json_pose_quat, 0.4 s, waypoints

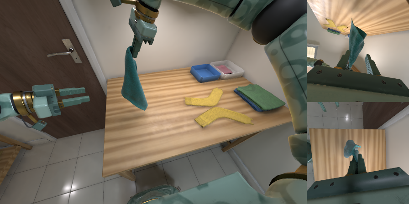R 587 -47 335, 19 36 -91, 95 16 26, 3. L 503 165 242, 39 -85 -34, 91 41 1, 46. Base. Head -14 49. Camera 176 -19 509, 64 -16 -75, -25 -97 0
{"right": {"position": [0.587, -0.047, 0.335], "rotation": [0.042, -0.616, -0.760, -0.205], "gripper": 0.003}, "left": {"position": [0.503, 0.165, 0.242], "rotation": [0.483, 0.447, 0.687, -0.308], "gripper": 0.046}, "base": [0.000, 0.000, 0.000], "head": [-0.251, 0.851]}

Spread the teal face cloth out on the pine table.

{"right": {"position": [0.588, -0.047, 0.341], "rotation": [-0.015, -0.386, -0.898, -0.210], "gripper": 0.000}, "left": {"position": [0.530, 0.137, 0.246], "rotation": [0.435, 0.530, 0.638, -0.351]}, "head": [-0.252, 0.851]}
